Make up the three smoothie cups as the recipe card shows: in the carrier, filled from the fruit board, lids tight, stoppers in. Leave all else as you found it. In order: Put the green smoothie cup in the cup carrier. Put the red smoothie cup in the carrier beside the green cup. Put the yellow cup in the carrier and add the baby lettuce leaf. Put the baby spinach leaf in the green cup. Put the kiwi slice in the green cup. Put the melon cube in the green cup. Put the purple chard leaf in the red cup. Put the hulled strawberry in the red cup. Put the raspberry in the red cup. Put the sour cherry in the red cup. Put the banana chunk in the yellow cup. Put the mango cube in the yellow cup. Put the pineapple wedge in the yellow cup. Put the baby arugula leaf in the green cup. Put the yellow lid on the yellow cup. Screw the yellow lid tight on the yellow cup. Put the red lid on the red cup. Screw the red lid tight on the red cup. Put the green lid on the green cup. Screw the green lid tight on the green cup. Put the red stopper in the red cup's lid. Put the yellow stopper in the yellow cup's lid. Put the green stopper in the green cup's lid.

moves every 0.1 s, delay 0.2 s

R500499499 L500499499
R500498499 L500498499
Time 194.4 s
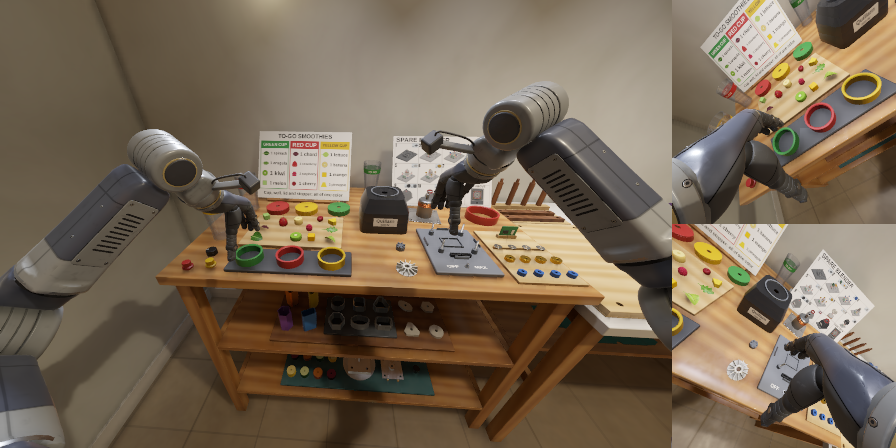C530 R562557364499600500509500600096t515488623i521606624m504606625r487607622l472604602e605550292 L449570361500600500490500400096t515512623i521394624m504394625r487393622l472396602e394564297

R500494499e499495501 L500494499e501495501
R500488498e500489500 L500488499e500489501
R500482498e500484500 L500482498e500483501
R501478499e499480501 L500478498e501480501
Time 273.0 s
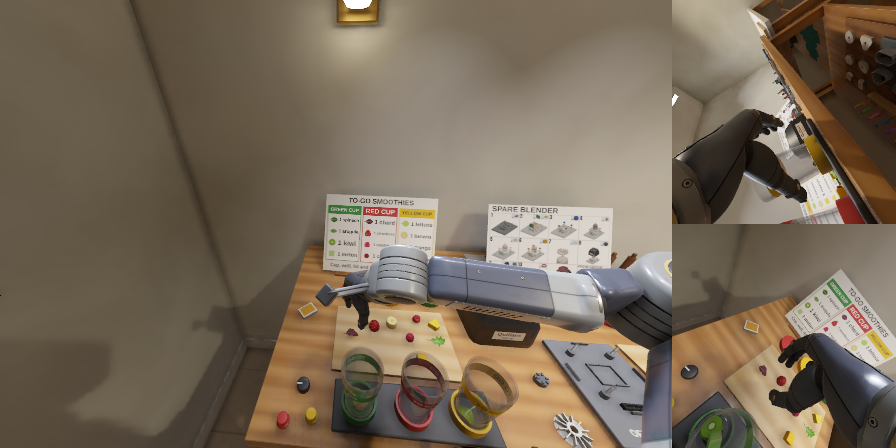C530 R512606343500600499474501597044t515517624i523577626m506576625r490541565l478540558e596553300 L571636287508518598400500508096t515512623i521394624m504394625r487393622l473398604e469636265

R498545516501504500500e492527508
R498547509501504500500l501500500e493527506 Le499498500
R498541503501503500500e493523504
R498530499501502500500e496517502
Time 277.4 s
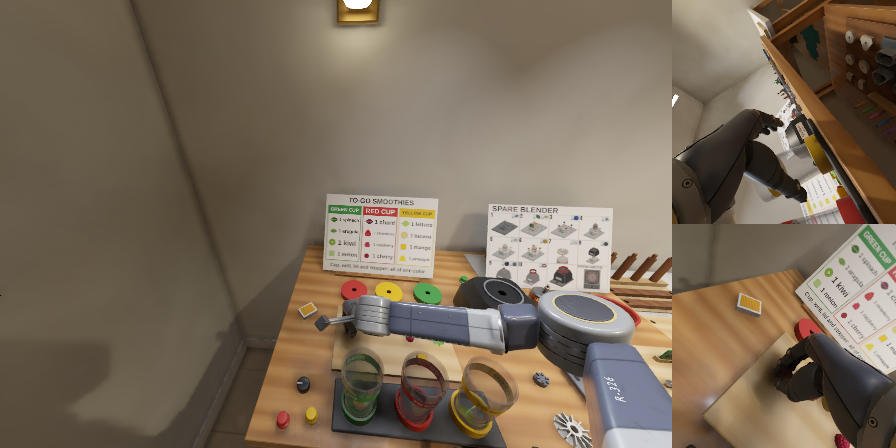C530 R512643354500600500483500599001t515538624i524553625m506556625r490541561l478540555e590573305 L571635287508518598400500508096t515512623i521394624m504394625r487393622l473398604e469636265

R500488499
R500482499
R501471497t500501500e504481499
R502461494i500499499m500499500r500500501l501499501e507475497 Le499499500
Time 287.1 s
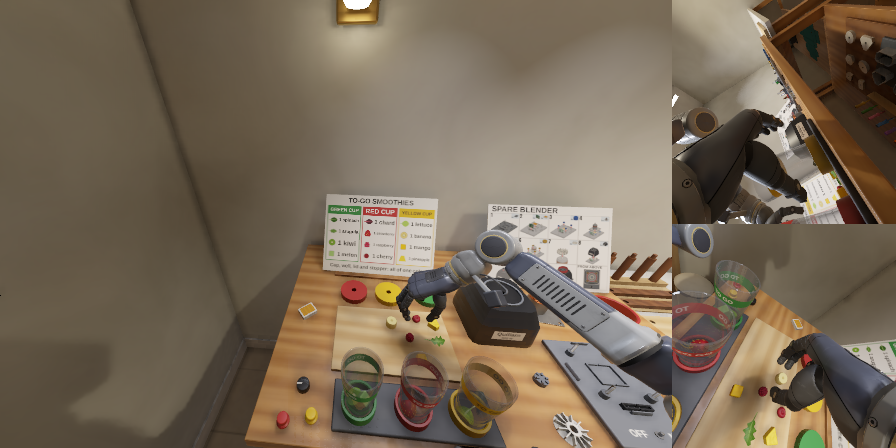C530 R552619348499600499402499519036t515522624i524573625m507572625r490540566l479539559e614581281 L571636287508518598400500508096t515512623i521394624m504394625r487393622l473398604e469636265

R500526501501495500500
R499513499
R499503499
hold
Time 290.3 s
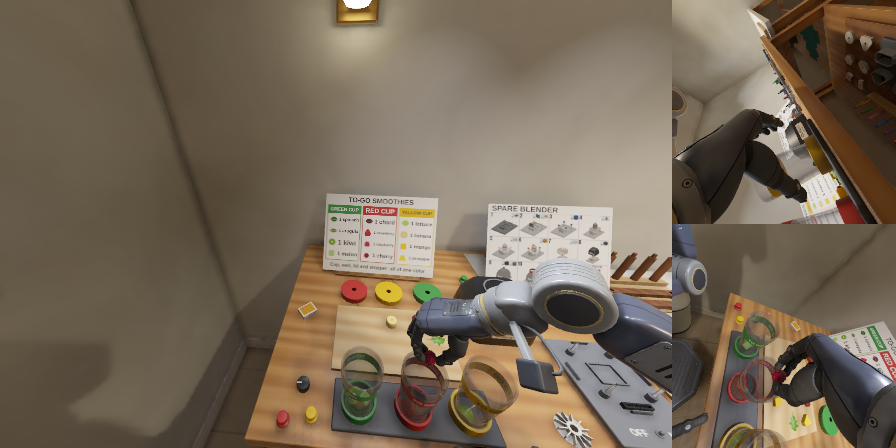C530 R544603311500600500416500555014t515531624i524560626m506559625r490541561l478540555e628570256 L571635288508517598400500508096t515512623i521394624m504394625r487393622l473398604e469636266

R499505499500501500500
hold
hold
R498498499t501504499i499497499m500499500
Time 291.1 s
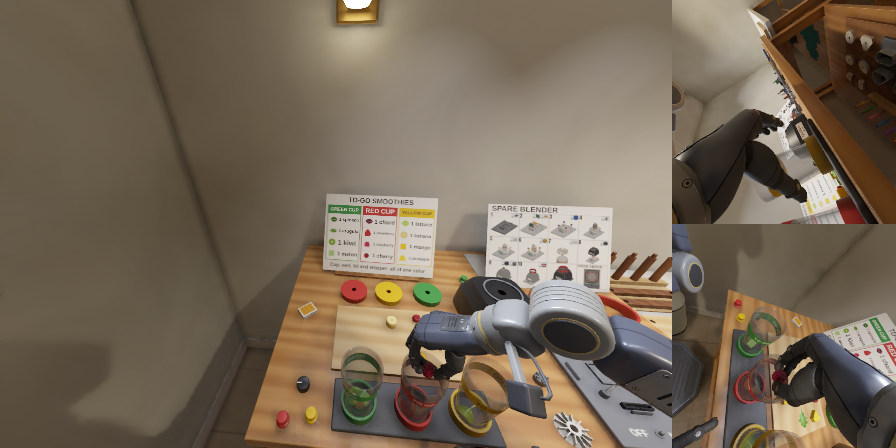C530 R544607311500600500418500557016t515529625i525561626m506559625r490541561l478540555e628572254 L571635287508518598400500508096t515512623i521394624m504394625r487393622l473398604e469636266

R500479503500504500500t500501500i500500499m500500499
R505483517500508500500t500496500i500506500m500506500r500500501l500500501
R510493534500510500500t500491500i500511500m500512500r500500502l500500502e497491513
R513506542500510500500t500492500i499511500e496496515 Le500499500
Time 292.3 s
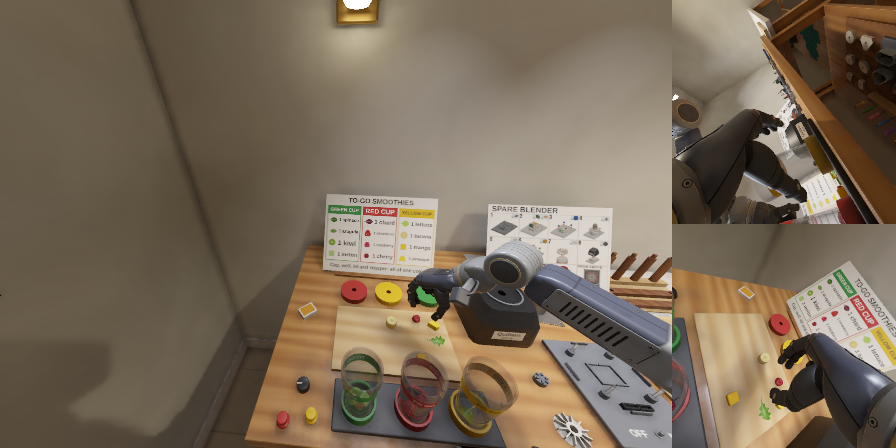C530 R558615353499600499443500582039t515520625i524574625m506574625r490541566l478540559e622572272 L571636287508518598400500508096t515512623i521394624m504394625r487393622l473398604e469636265

R508535527501510500500
R504534515501509500500
R501528505501506499500
R499516500501503499500
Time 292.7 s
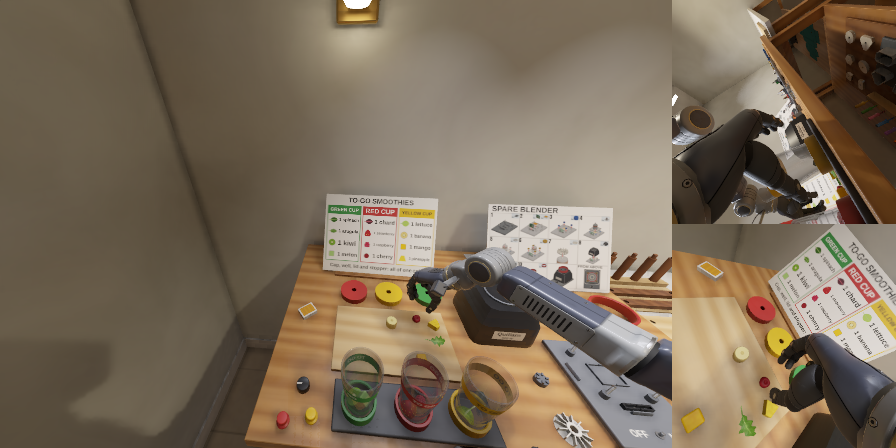C530 R562629365499600499456500590039t515520625i524574625m506574625r490540566l479539559e618578277 L571636287508518598400500508096t515512623i521394624m504394625r487393622l473398604e469636265

hold
hold
R499499499
R499502499
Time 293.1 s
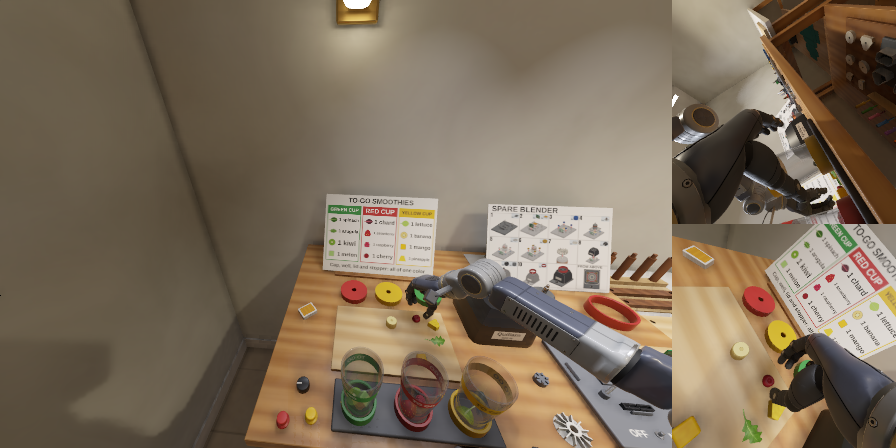C530 R562633366500600500458500591039t515520625i524574625m506574625r490540566l479539559e617580278 L571635287508518598400500508096t515512623i521394624m504394625r487393622l473398604e469636265

R500514499
R500526499t500505500i500496500m500496500e497513499
R500526499i500495500m500495500e497512499
R499520499t500505500i500495500m500495500e497509500
R499510499t500505500i500495500m500495500
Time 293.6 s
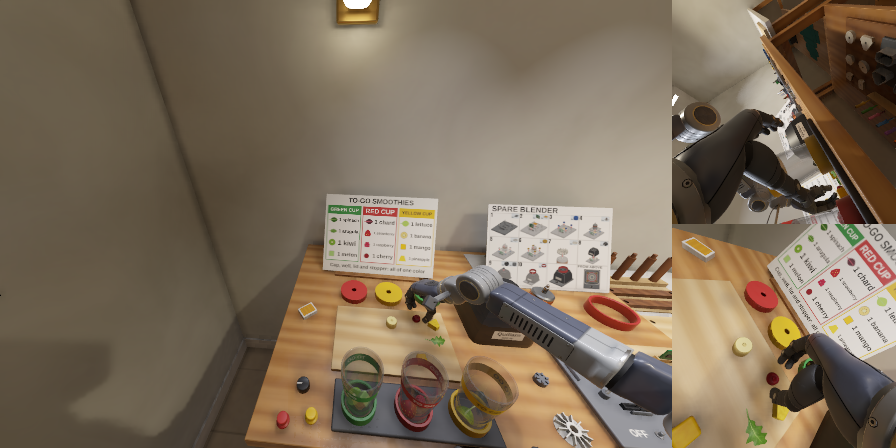C530 R562641366500600500458500591035t515522625i524572625m506572625r490540566l479539559e616584277 L571636287508518598400500508096t515512623i521394624m504394625r487393622l473398604e469636265

R499502499t500505500i500495500m500495500
Rt500505500i500495500m500495500
Rt500505500i500495500m500495500
Rt500505500i500495500m500495500
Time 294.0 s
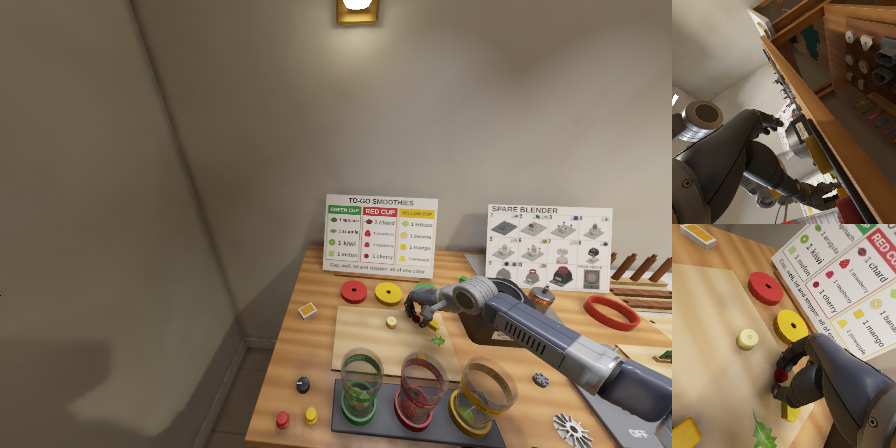C530 R562646366500600500458500591021t515529625i524565625m506565625r490540566l479539559e616586277 L571636287508518598400500508096t515512623i521394624m504394625r487393622l473398604e469636265

R498498499t500500499i500500499m500495500
R498488499m500495500
R499476499500499500500t500507498i499496499m500499499
R498463495500498500500t500509499r500501498l500500498
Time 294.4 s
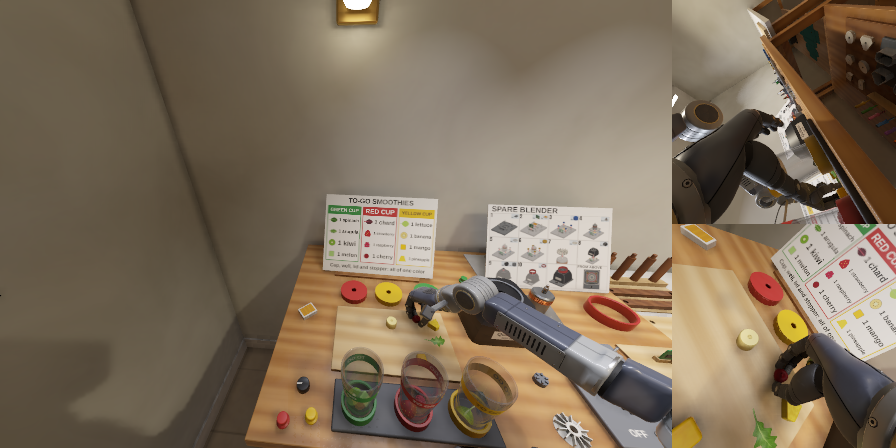C530 R562645366500600500458500591018t515529625i524563625m506561626r490540566l479539559e616585277 L571636287508518598400500508096t515512623i521394624m504394625r487393622l473398604e469636265

R496455490500497500500r500500497e507477498
R493455482500496500500t501506499m500498499l501500497e509475494
R491459474500496500500m500497499r500500497l501501498e509479490
R488465467500496500500e510484485
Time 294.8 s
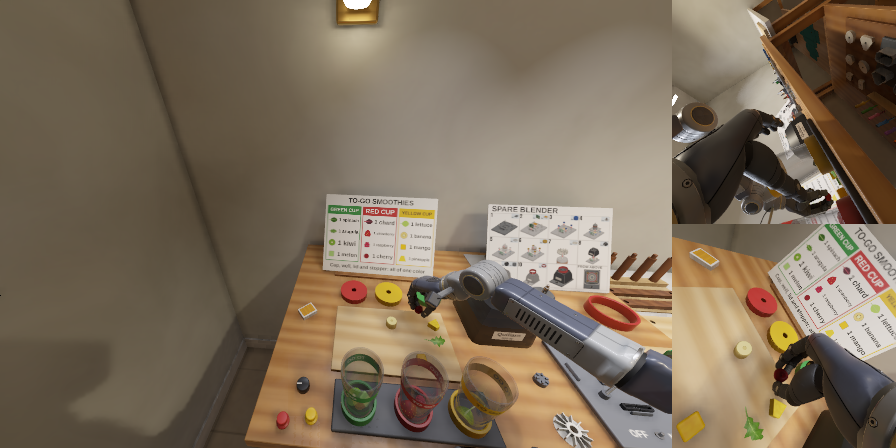C530 R561628363500600500455500589017t514531625i524563626m506562626r490540564l478539557e619576275 L571636287508518598400500508096t515512623i521394624m504394625r487393622l473398604e469636265

R487471462499496500500e509487484
R485477458499496500500e510488481
R485480457500496500500e509489480
R484480457499497500500e508490482
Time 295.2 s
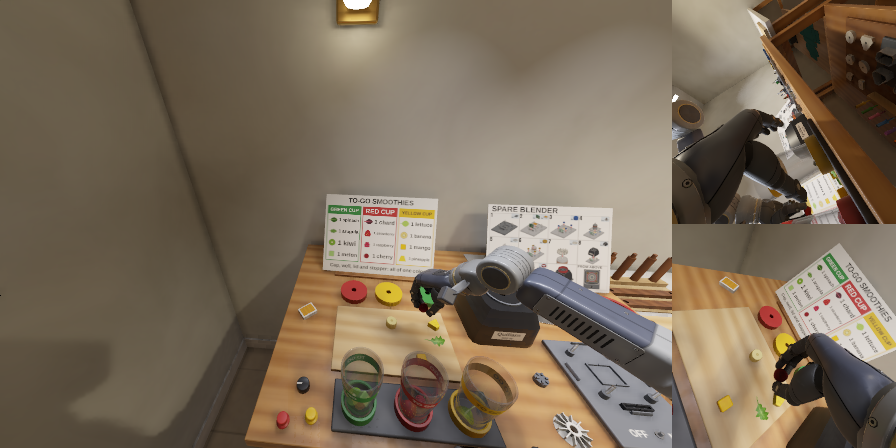C530 R557614348500600500449500586016t515530625i524563626m506561625r490540562l479540556e624569268 L571636287508518598400500508096t515512623i521394624m504394625r487393622l473398604e469636265

R484481456499497500500e507490483
R484481456499496500500e506490482
R484482456499496501500e505489482
R485489457499496500500e504495485
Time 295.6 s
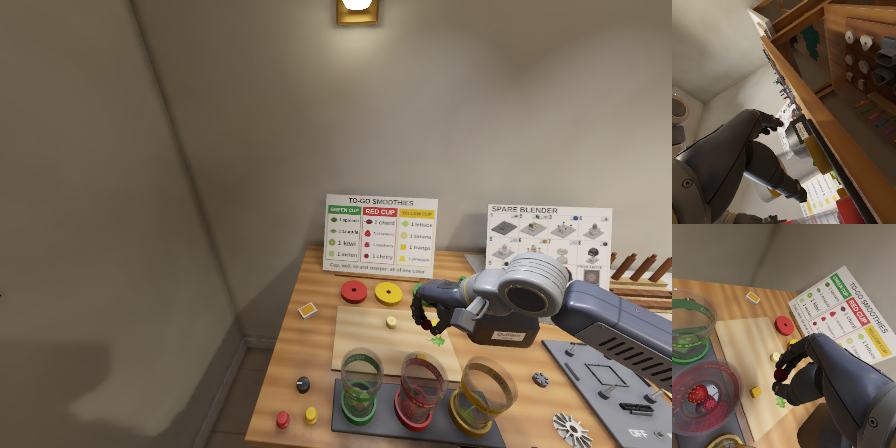C530 R550605329500600500445500583016t515530625i524563626m506561625r490540562l479540556e627564260 L571636287508518598400500508096t515512623i521394624m504394625r487393622l473398604e469636266

R486498461500496500500e503500486
R490511475500497501500
R495520490499498500500
R498514498499498500500
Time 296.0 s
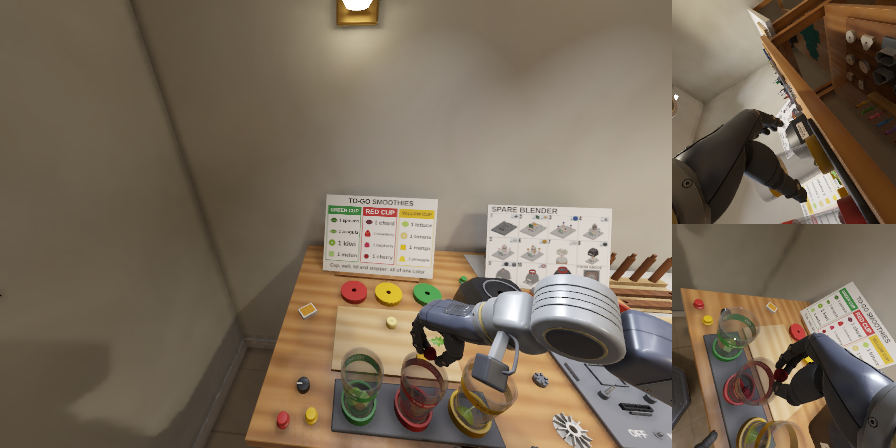C530 R544603312500600501440500580016t515530625i524563626m506561625r490540562l479540556e628564253 L571636287508517598400500508096t515512623i521394624m504394625r487393622l473398604e469636266

R499505500500499500500
hold
hold
Rt501504499m500499499r500501499l500500499
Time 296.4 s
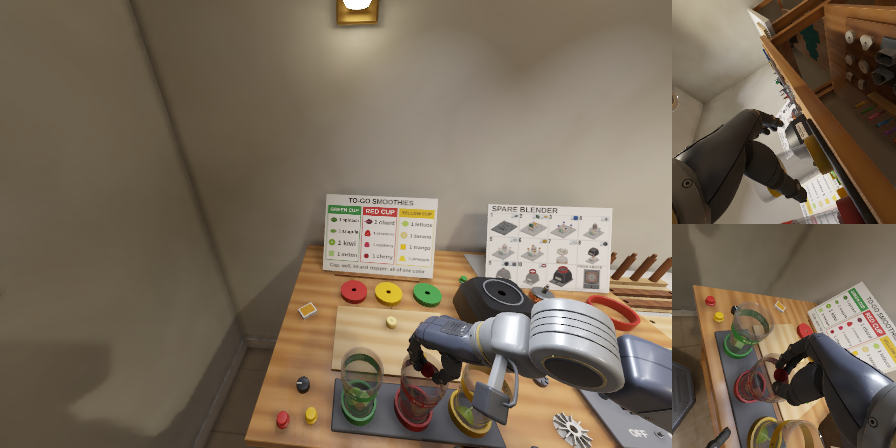C530 R544608310500600500439500579016t515530625i524563626m506561625r490540562l479540556e628566253 L571636287508518598400500508096t515512623i521394624m504394625r487393622l473398604e469636265

R499498499t500501500i500499500m500499500r500500499l500500499
Rt500499500i500501500m500501500r500499500l500500501
R499497500t500498500i500502500m500502500r500500501l500500501
R498488503t500497500i500504500m500504500
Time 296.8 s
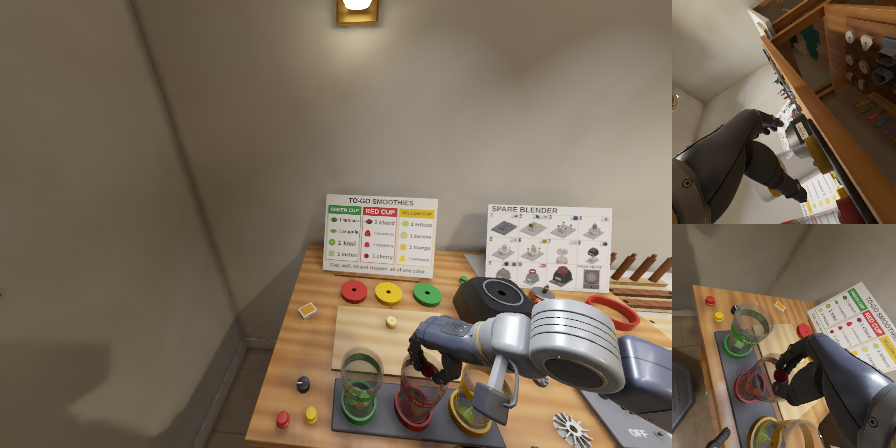C530 R544607310500600500439500579018t515529625i524563626m506561626r490540561l479540555e628566253 L571636287508518598400500508096t515512623i521394624m504394625r487393622l473398604e469636266

R498480510t500501500i499500500m500501500
R498488527500499500500t500496500i500504500m500505500r500500501e495492520
R498502544t500489500i500511500m500512500r500500502l500500501e491498530
R498510552m500513500l501499503e489505534
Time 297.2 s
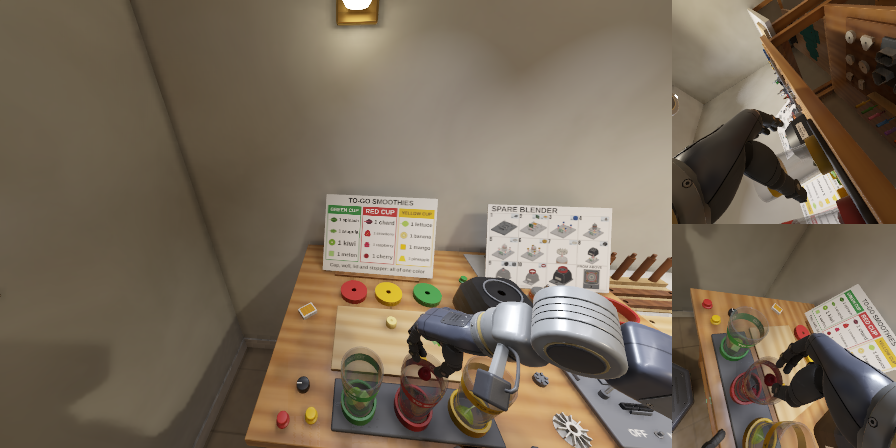C530 R544602315500600500439500579022t515528625i523565626m506564626r490541562l478540556e627563258 L571636288508517598400500508096t515512623i521394624m504394625r487393622l473398604e469636266

R497511553m500509500r500500502e487508535
R498513552501499500500r500500502e485508532
R498515551r500500502l500500501e484509530
R498521548
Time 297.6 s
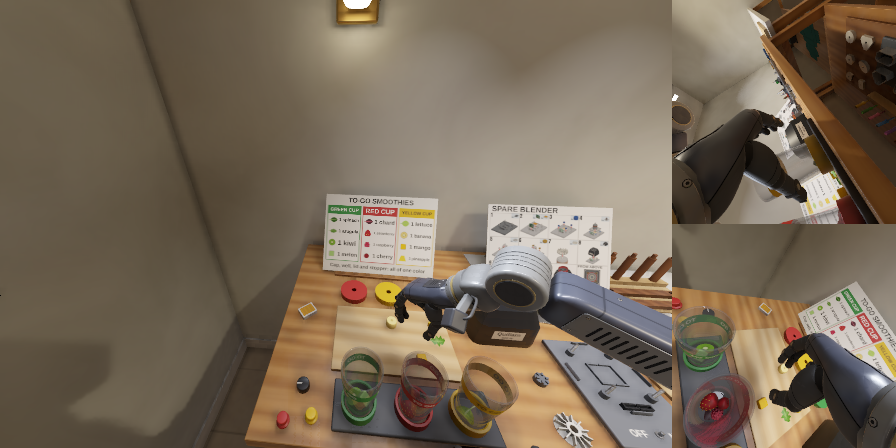C530 R543607340499600499437501578045t515517625i524577626m506577626r490540565l479539559e621566273 L571636287508518598400500508096t515512623i521394624m504394625r487393622l473398604e469636265

R498529543
R498539533501499500500
R499544523e488525511
R499541512e493521504
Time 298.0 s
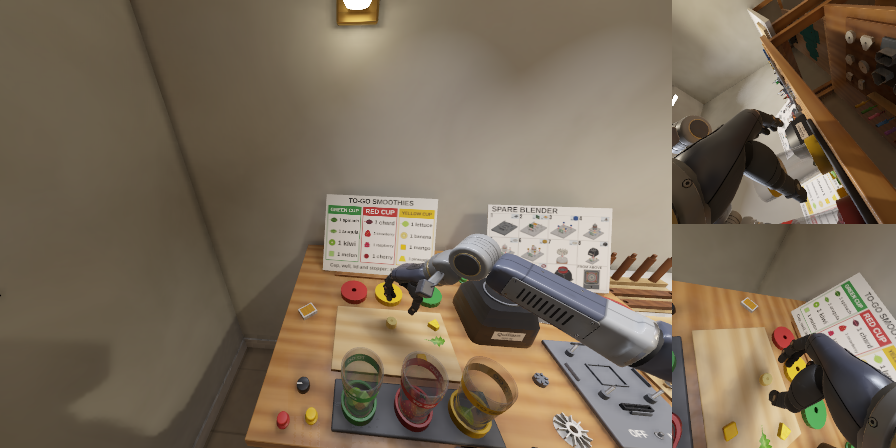C530 R543618358499600499437501578045t515517625i524577626m506577626r490540566l479539559e614574284 L571636287508518598400500508096t515512623i521394624m504394625r487393622l473398604e469636265

R499532503e496516501
R498518499
hold
hold
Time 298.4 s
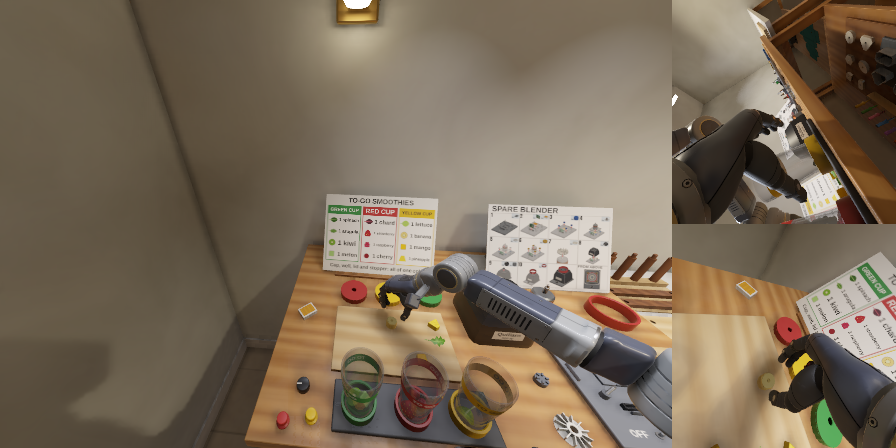C530 R542634362499600499436500577045t515517625i524577626m506577626r490540566l479539559e612580285 L571635287508518598400500508096t515512623i521394624m504394625r487393622l473398604e469636265

R499499499
R499501499
R500513498500499500500
R500525498t500506500i500494500m500495500
R499525499t500514500i500486500m500488500
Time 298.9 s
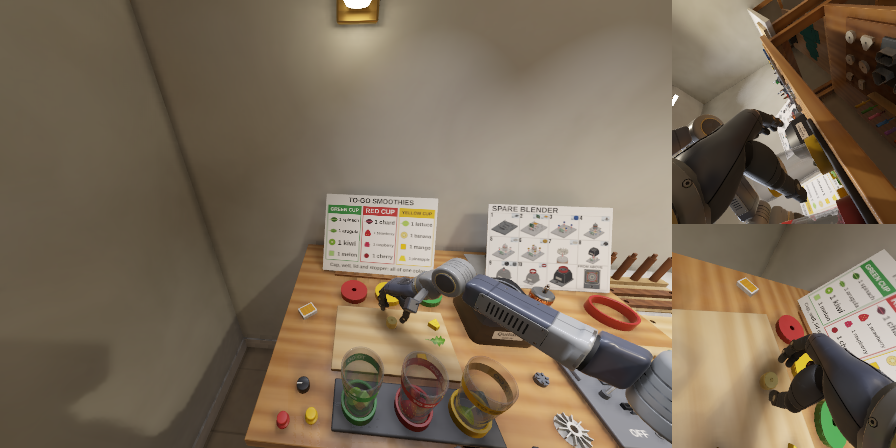C530 R543635362499600500436500577045t515517625i524577626m506577626r490540566l479539559e612582285 L571635287508518598400500508096t515512623i521394624m504394625r487393622l473398604e469636265

R499519499i500486500m500488500
R499510499t500512499i500492499m500488499
Rt501501499m500497499e500497501
Rt501505498i499496499r500500499
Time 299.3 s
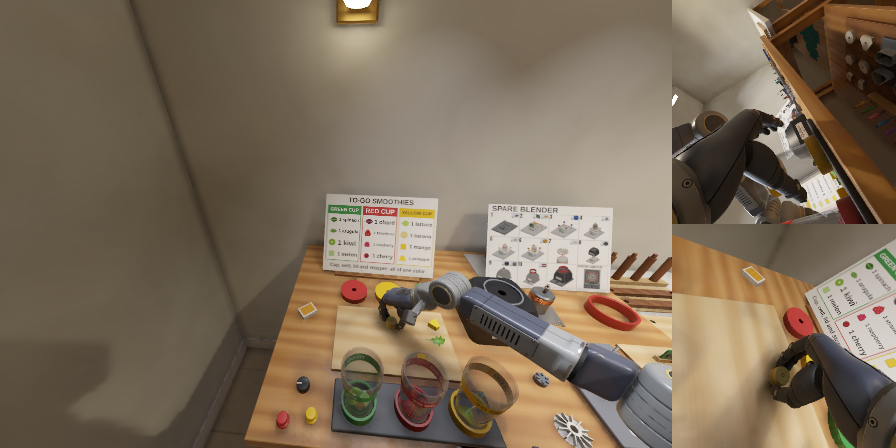C530 R543645362499600499436500577024t514527625i524565626m506567626r490540566l479539559e610587284 L571635287508518598400500508096t515512623i521394624m504394625r487393622l473398604e469636265

Rt501506498r500500497l500500498
hold
R499498499r500500497l500500497
R499487499t500505499r500501498
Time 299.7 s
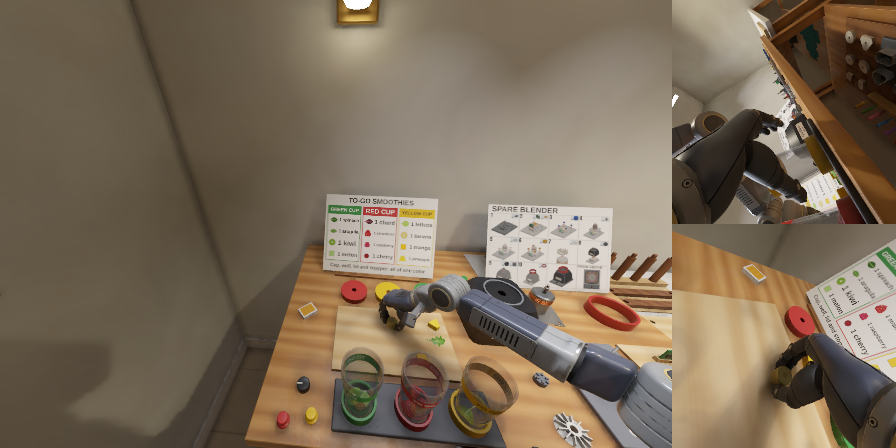C530 R543645362499600500436500577023t515527624i524564626m506566625r490540564l478540558e611586284 L571636287508518598400500508096t515512623i521394624m504394625r487393622l473398604e469636265

R500474497500498499500
R503462491500496500500
R507456484500494500500
R514459474500494500500e518481481
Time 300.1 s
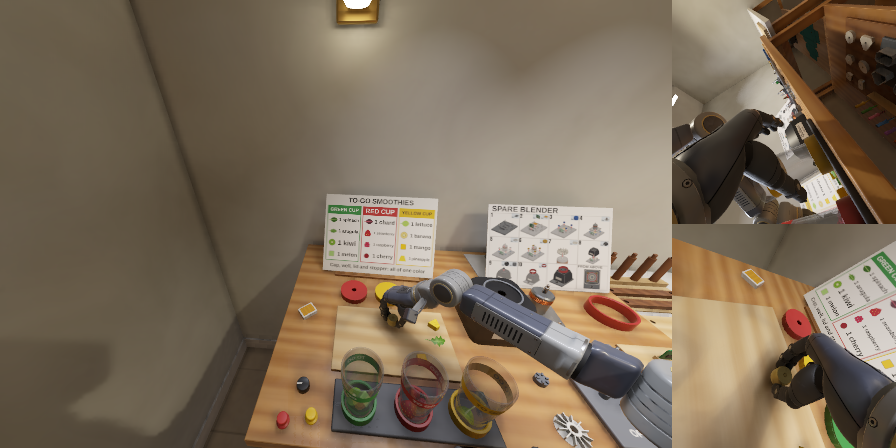C530 R543638361500600499434500575023t515527624i524565626m506566625r490541562l478540556e613582283 L571636287508518598400500508096t515512623i521394624m504394625r487393622l473398604e469636265

R518466466500494500500
R520470463500494500500
R521471462499494500500
R521472461499494500500e516491465
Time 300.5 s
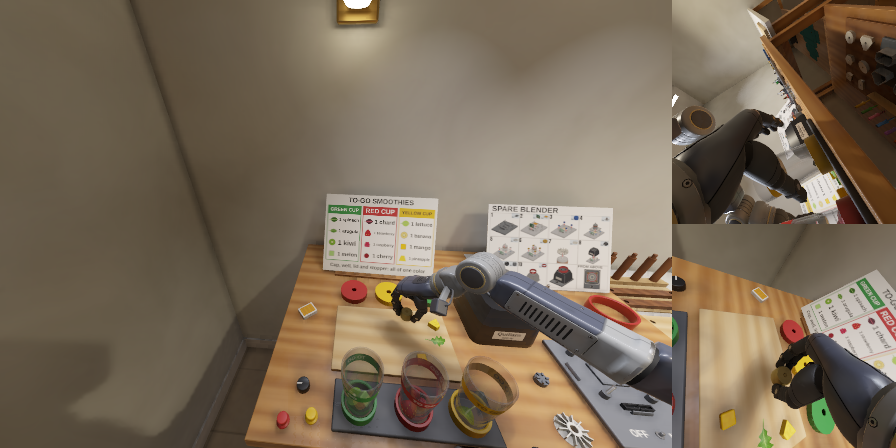C530 R550621350500600500428500569023t515527624i524565626m506566625r490541562l478540556e621575272 L571635287508518598400500508096t515512623i521394624m504394625r487393622l473398604e469636265

R520472461499494500500e514491464
R520472461499494500500e511495464
R521472461500494500500e508495464
R521473461500494500500e506494464
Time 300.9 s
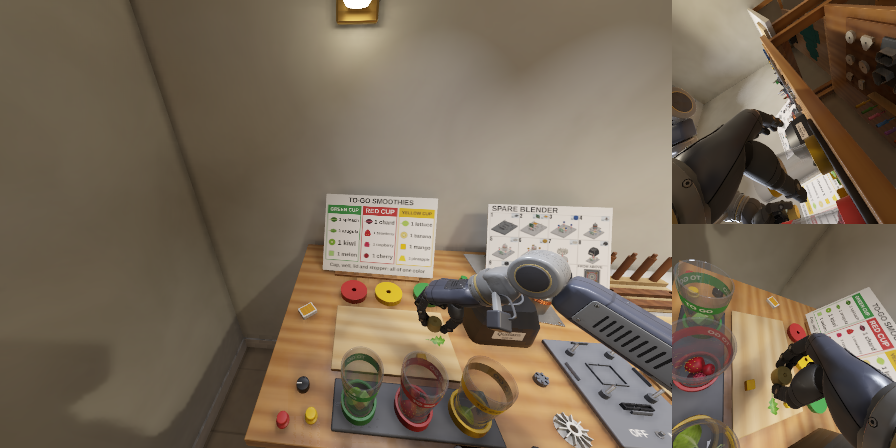C530 R560609333500600500422500562023t515527624i524565626m506566625r490541562l478540556e627572256 L571636287508518598400500508096t515512623i521394624m504394625r487393622l473398604e469636265

R521476461499493500500
R520491463499492500500
R517508468499491500500
R510521480499493500500e497517480
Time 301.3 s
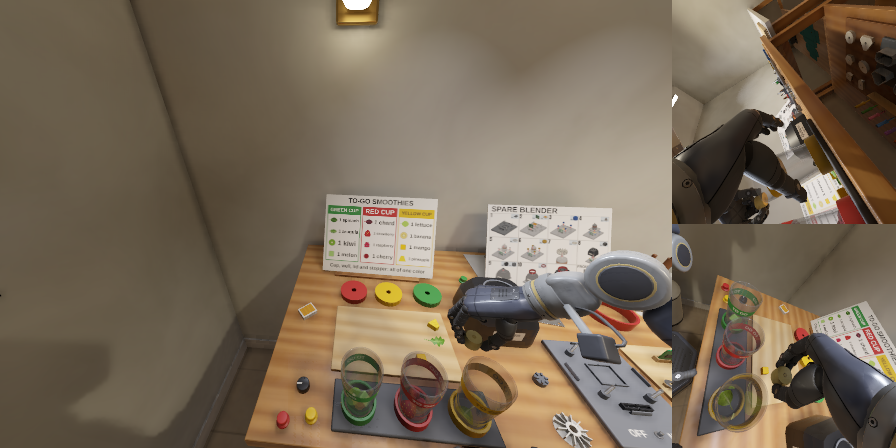C530 R570599316500600501416500554023t515527624i524565626m506566625r490541562l478540556e629573239 L571636287508518598400500508096t515512623i521394624m504394625r487393622l473398604e469636266

R504525492499495500500e497515491
R500516498e498510498
Re499504500
hold
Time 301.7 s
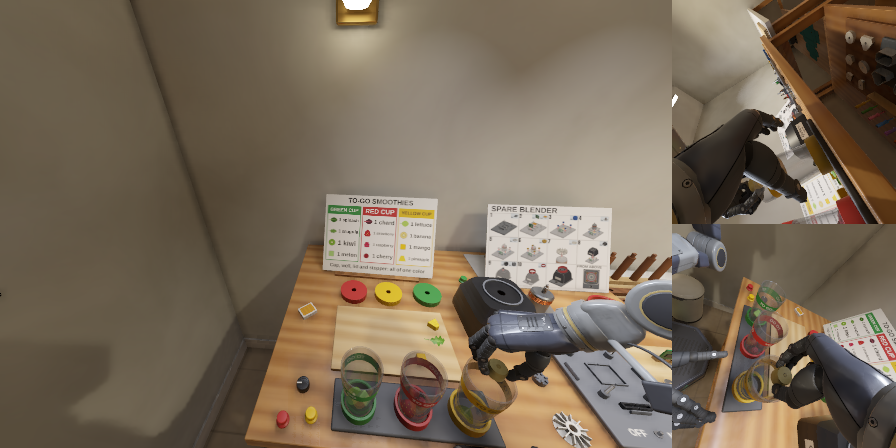C530 R574607309500600500411500546023t515527624i524565626m506566625r490541562l478540556e628579234 L571636288508518598400500508096t515512623i521394624m504394625r487393622l473398604e468636266

hold
Rt500504499i500497499r500500499l500500499
R499498500t500501500i500499500m500499500
Rt500499500i500501500m500501500r500500501l500500501
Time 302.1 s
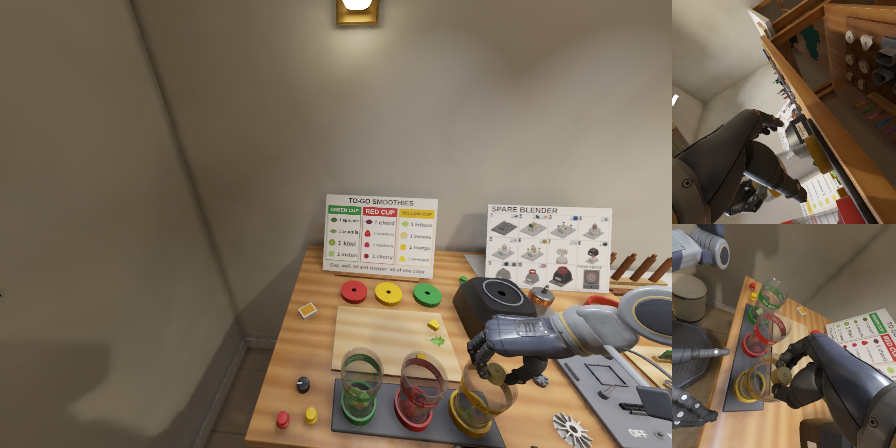C530 R574608309500600499411500546023t515527624i524565626m506566625r490541562l478540556e628580234 L571636287508518598400500508096t515512623i521394624m504394625r487393622l473398604e469636266

R498498500t500498500i500503500m500502500r500500501l500500501
R495491504499498500500t500497500i500504500m500504500
R491485512498495501500t500501500i499500500m500501500
R482490526495489502500t500495500i500507500m500505500r500500501l500500501e500486549
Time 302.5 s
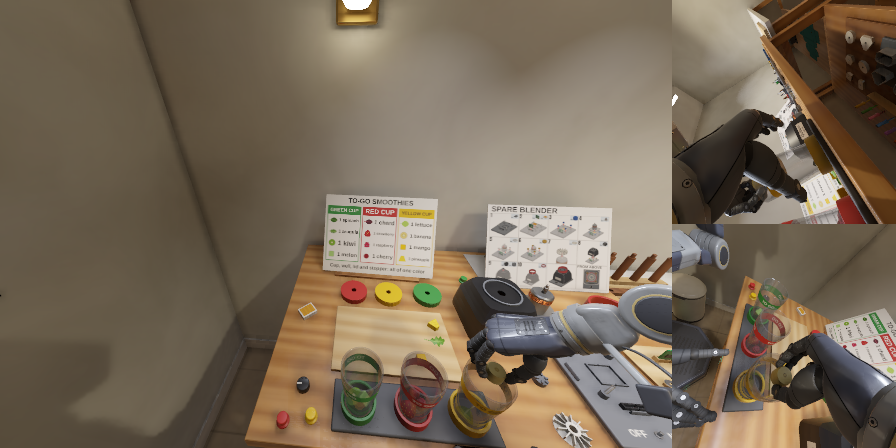C530 R574607309500600499411500545027t514525624i524566626m506567625r490541562l478539556e628579236 L571636288508518598400500508096t515512623i521394624m504394625r487393622l473398604e468636266

R475498538491484502500t501496500r500500502l501500502e493485570
R473505542489480503500e483491577
R474512539490480503500i500501499r500500502
R478525530493486502500l500500501
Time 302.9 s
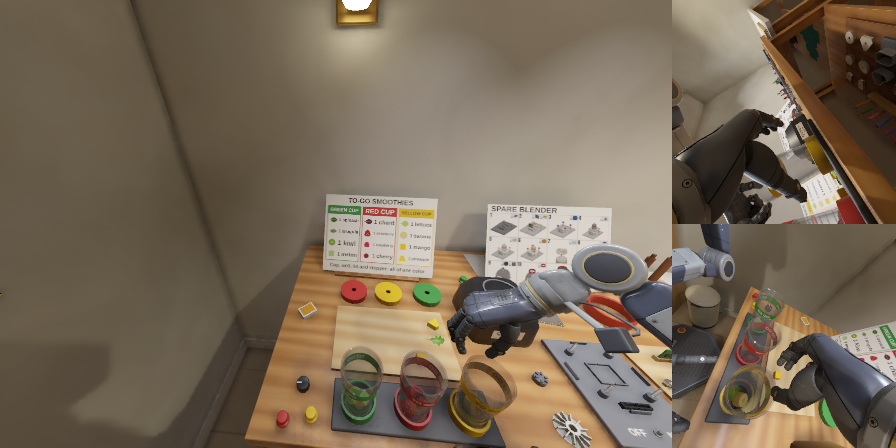C530 R565604322498599488404501527036t515521624i524573626m506572625r490541563l478539558e625573263 L571635288508518598400500508096t515512623i521394624m504394625r487393622l473398604e469636266

R484537521497493501500r500499502l500500501
R490545512e489519512
R494547507e493520503
R497541503l500500501e495519500
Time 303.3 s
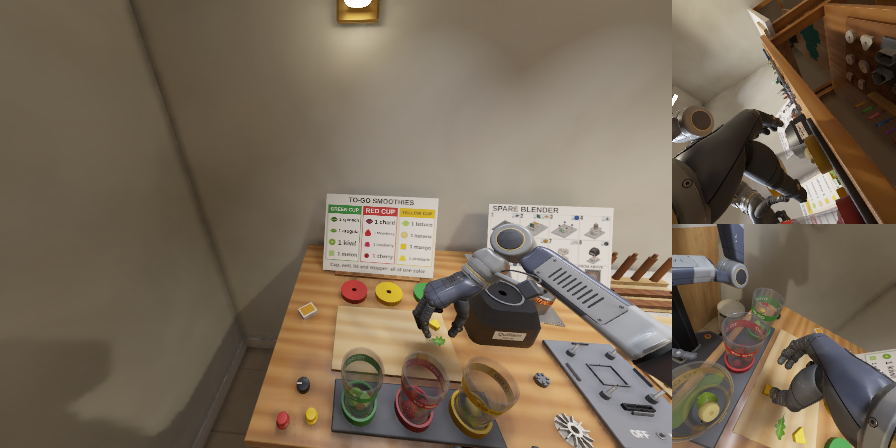C530 R557617334498598478400500509037t515520624i524573625m506573625r490541565l479539559e617579278 L571635287508518598400500508096t515512623i521394624m504394625r487393622l473398604e469636265

R498531501
R499516499
R499504499
R499499499
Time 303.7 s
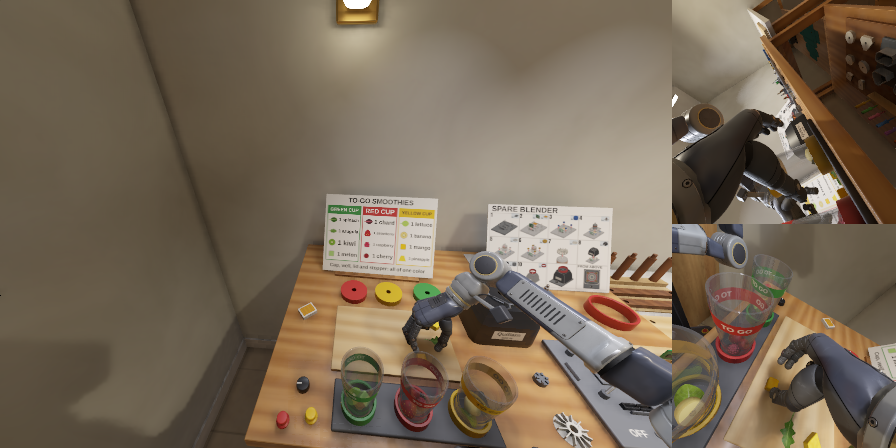C530 R556633336498598479400500509038t515520624i524573625m506573625r490540566l478539560e615586278 L571635287508518598400500508096t515512623i521394624m504394625r487393622l473398604e469636265

hold
R499501499
R500513500
R500525500t500505500i500497500m500496500
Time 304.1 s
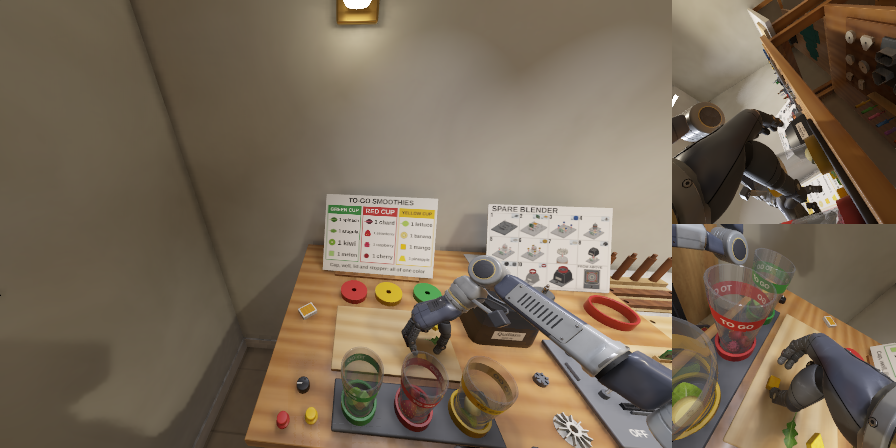C530 R556634336498598479400500509038t515520624i524573625m506573625r490540566l478539560e615586278 L571636287508518598400500508096t515512623i521394624m504394625r487393622l473398604e469636265

R499525499i500496500m500495500
R499518499t500505500i500496500m500495500e497506500
R499509500t500505500i500496500m500495500
Rt500504500i500496500m500495500
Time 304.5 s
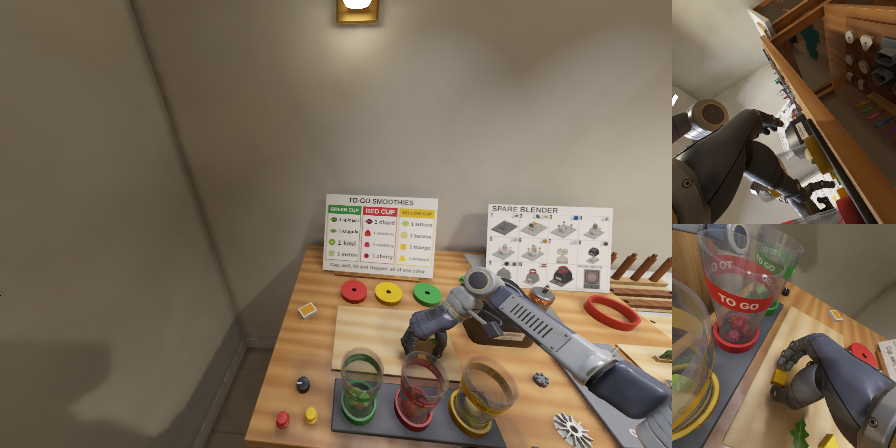C530 R556644336498598479400500509029t515525624i524569625m506569625r490540566l478539560e613591277 L571636287508518598400500508096t515512623i521394624m504394625r487393622l473398604e469636265

R499500499t500504500i500496500m500495500
Rt500504500i500496500m500495500
Rt499500500i500496500m500499500
R499497499i500496500
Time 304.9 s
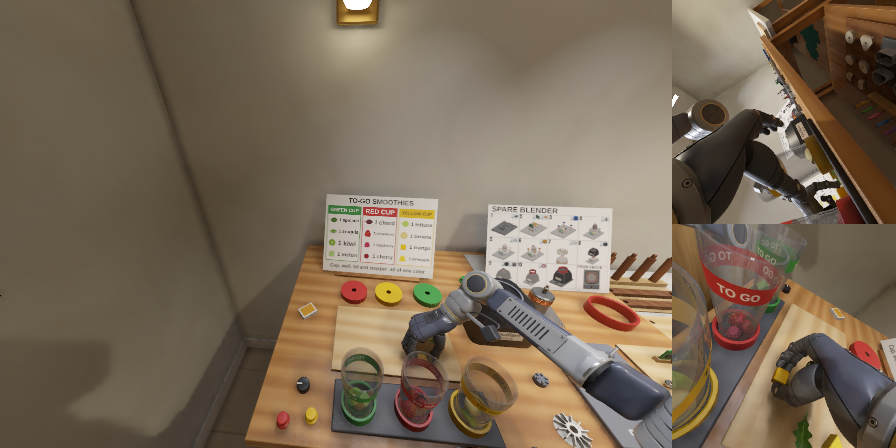C530 R556645336498598479400500509021t515528625i524565625m506564626r490540566l478539560e613591277 L571636287508518598400500508096t515512623i521394624m504394625r487393622l473398604e469636265

R499487499t500505499i500499500m500498499
R499473499t501507499i500501500m500497499r500500498l501500498
R500460497t501508499i500501500r500500497e506481502
R500451496t501506499i499498499m500496499l501500497e508475501
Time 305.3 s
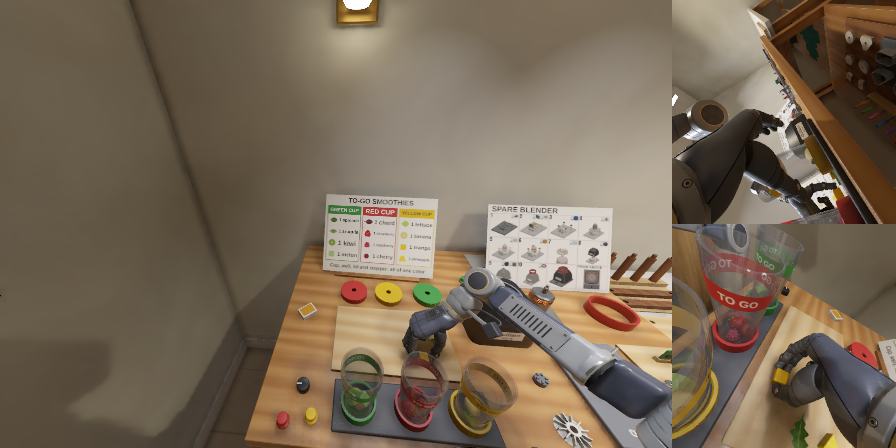C530 R556639336498598479400500509020t515529625i524564626m506564626r490540566l479539560e614589277 L571636287508518598400500508096t515512623i521394624m504394625r487393622l473398604e469636265

R502448494r500500497e507475501
R504449491t500504499l500500498e507477498
R507452486e509478492
R509456481500502500500r499501499l500501499e511481486
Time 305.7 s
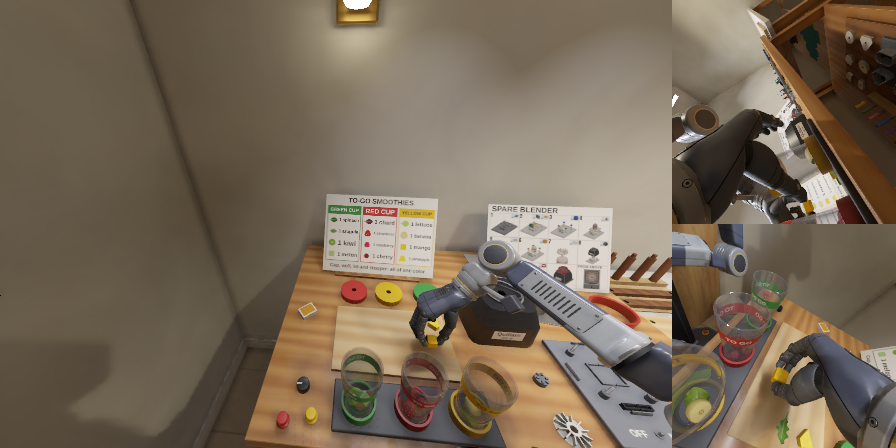C530 R558617334498598480400500509019t516530625i523564625m507563626r490540562l479539556e618578277 L571636287508518598400500508096t515512623i521394624m504394625r487393622l473398604e469636265

R511466477504511499500e517488469
R513476474508520497500e521491453
R517483468508523497500
R519489463508522497500
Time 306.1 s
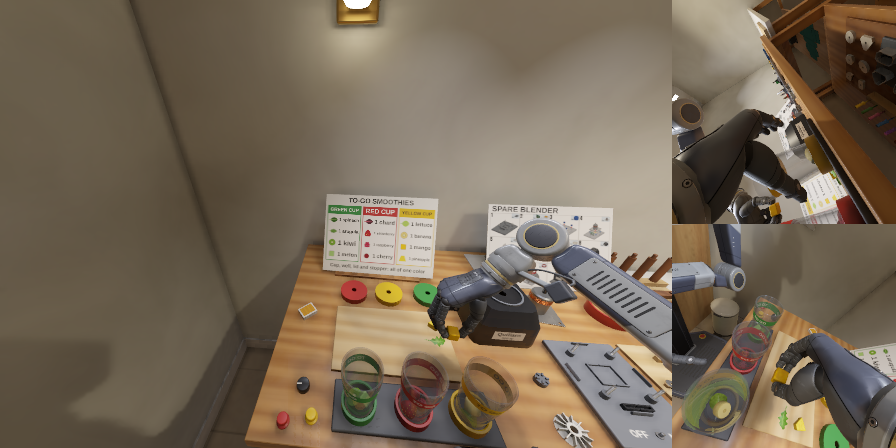C530 R563602324498599486403501525019t516529625i523564625m507563626r490541561l479540555e625571263 L571635287508518598400500508096t515512623i521394624m504394625r487393622l473398604e469636265

R519498463508521497500
R516507467507518498500e500511438
R510517479504510499500e496513459
R503523491e496514481
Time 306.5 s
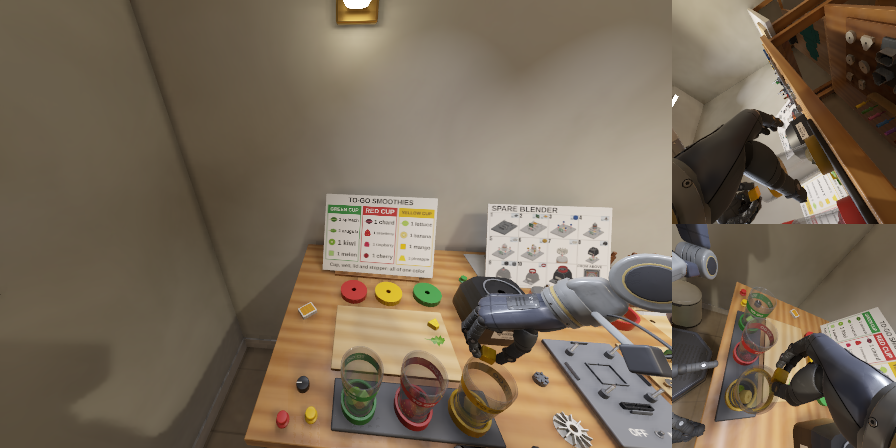C530 R572601310499600499416500555019t516529625i523564625m507563626r490541561l479540555e629574235 L571635288508517598400500508096t515512623i521394624m504394625r487393622l473398604e469636266

R500516498
hold
R499500499
hold
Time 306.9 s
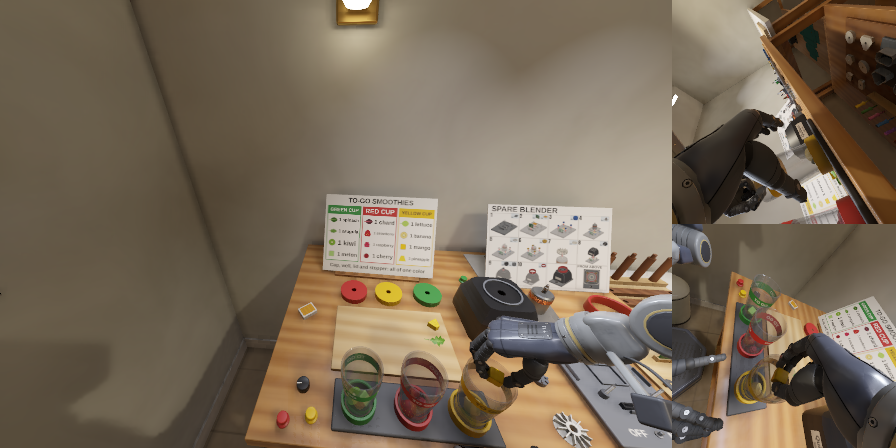C530 R573607308499600500418500557019t516529625i523564625m507563626r490541561l479540555e628578229 L571636288508518598400500508096t515512623i521394624m504394625r487393622l473398604e468636265

hold
hold
Rt500503499i500499500m500499499
R499498500t500501500i500499500m500499500
Rt500498500i500502500m500502500
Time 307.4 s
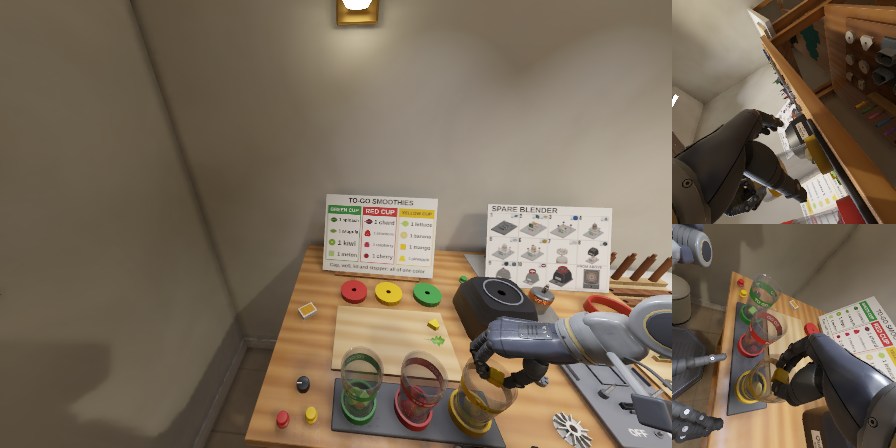C530 R573607308500600500418500557019t516529625i523564625m507563626r490541561l479540555e628578229 L571636288508518598400500508096t515512623i521394624m504394625r487393622l473398604e469636266

R499497499500501500500t500497500i500503500m500503500
R499486500500503500500t500496500i500505500m500504500
R499477505500505499500t500499500i500501500m500501500r500500501
R499485523500509499500t500493500i500508500m500508500r500500502l500500502
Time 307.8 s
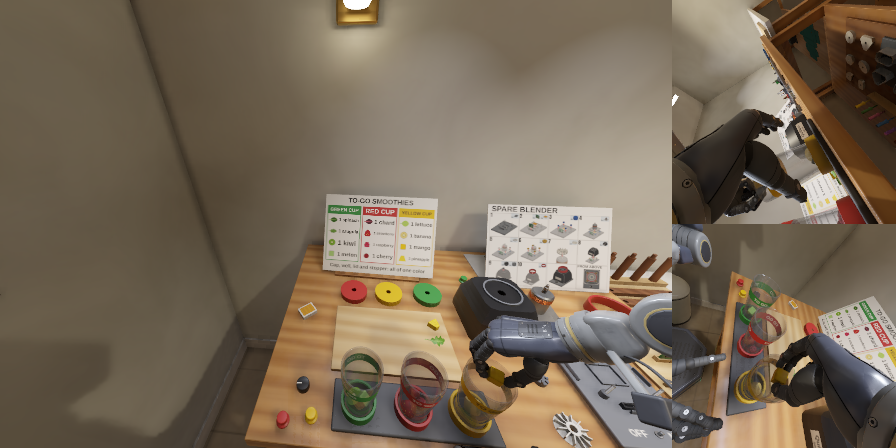C530 R573606308499600500418500558024t515527625i523566625m507565626r490541561l479540555e628577230 L571636287508518598400500508096t515512623i521394624m504394625r487393622l473398604e469636266

R499500541500512500500t500493500m500508500e503488531
R499512548500512500500r500500502e501493534
R500520549500511500500r500500502l500500501e498500536
R499523549501511500500r500500502e496503536
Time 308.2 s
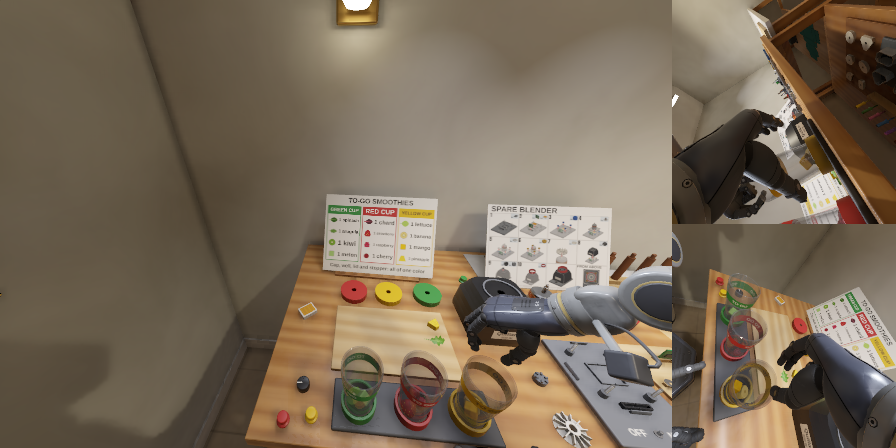C530 R574602321500600499427500569038t515520625i523574625m507573626r490541563l478540557e629571242 L571636288508518598400500508096t515512623i521394624m504394625r487393622l473398604e469636266

R499523549501511500500r500500502l500499501e494504536
R500523548501510499500e492506535
R500526547501510499500e490507534
R500533541501512500500l501500501e489511529
